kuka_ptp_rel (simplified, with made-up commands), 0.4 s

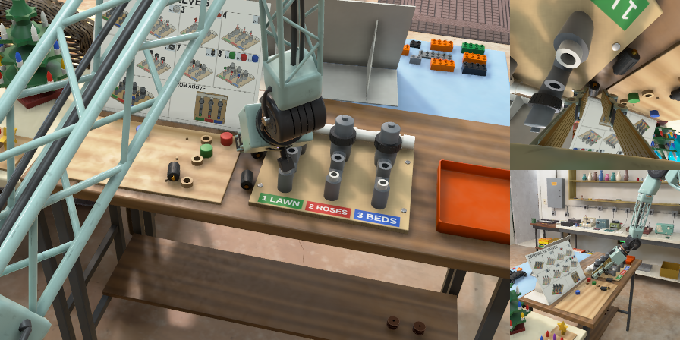R joints 40 56 113 129 38 12, 801 -442 836, 71 3 -71, -3 100 0, 34. Torso joints 177. Base. Camera -273 -190 1662, 75 -18 -63, -21 -98 3

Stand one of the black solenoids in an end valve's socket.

PTP_REL {A1 0.00, A2 0.24, A3 -0.12, A4 0.10, A5 0.10, A6 -0.14}
